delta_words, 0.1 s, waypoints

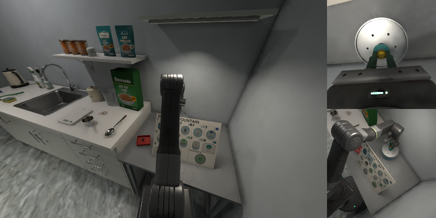R 127 560 786, 0 100 0, -95 0 32, 25. Base. Camera 720, 0 57 82, 100 0 0

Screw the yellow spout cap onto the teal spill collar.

R down 3 tipaway 0 close 25 B500499501
